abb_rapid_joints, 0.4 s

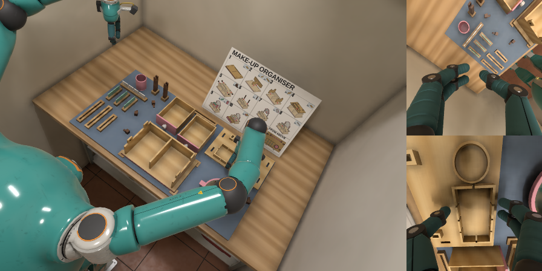R joints 110 67 -101 62 -69 74 14, 617 -383 55, 1 1 -100, -100 0 -1, 82, tips 0 -50 146, 12 49 147, -12 49 147. L joints 133 55 -82 61 -70 108 -104, 580 201 325, 0 1 -100, -78 -63 0, 16, tips 0 17 145, 12 -16 146, -12 -16 146. Torso joints 421. Base. Camera 21 -417 1020, 52 17 -84, 55 -81 17
T_ROB_R: MoveAbsJ [110.3,67.0,-101.5,61.9,-68.6,74.4,14.1], vmax, fine, tool0;
T_ROB_R: g_MoveTo 81.7;
T_ROB_R: Set_thumb [0.0,-50.1,145.6];
T_ROB_R: Set_index [11.5,48.5,146.5];
T_ROB_R: Set_middle [-11.5,48.9,146.5];
T_ROB_L: MoveAbsJ [132.9,55.3,-82.4,60.8,-70.4,108.1,-104.1], vmax, fine, tool0;
T_ROB_L: g_MoveTo 16.2;
T_ROB_L: Set_thumb [0.0,17.3,145.1];
T_ROB_L: Set_index [11.5,-15.7,146.4];
T_ROB_L: Set_middle [-11.5,-16.2,146.3];
Set_torso [420.6];
Set_base [0.0,0.0,0.0];

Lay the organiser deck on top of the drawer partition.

T_ROB_R: MoveAbsJ [109.4,66.6,-101.4,61.8,-68.7,73.5,14.0], vmax, fine, tool0;
T_ROB_R: g_MoveTo 72.8;
T_ROB_R: Set_thumb [0.0,-44.1,145.6];
T_ROB_R: Set_index [11.5,44.0,146.5];
T_ROB_R: Set_middle [-11.5,44.4,146.5];
T_ROB_L: g_MoveTo 16.3;
T_ROB_L: Set_thumb [0.0,16.5,145.0];
T_ROB_L: Set_index [11.5,-15.4,146.3];
T_ROB_L: Set_middle [-11.5,-16.3,146.2];
